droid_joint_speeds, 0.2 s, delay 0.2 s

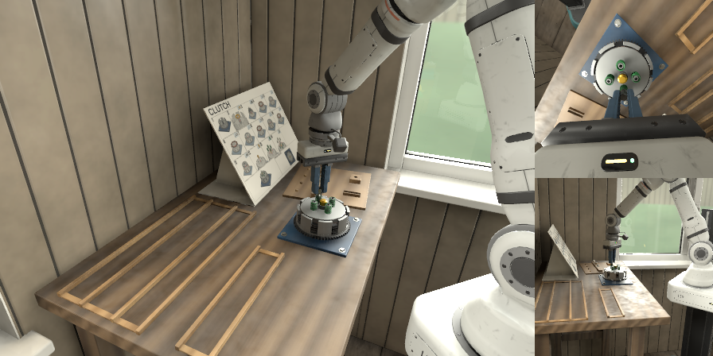R joints 78 21 115 0 44 -167, 154 -456 109, 0 0 -100, 100 -2 0, 12. Torso joints 504. Base. Camera 540 220 507, -31 -84 -44, -94 34 1

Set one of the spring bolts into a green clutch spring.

[0.00, 0.02, 0.00, 0.00, -0.01, 0.58, 1.00, 0.000, 0.000, 0.000, 0.00]
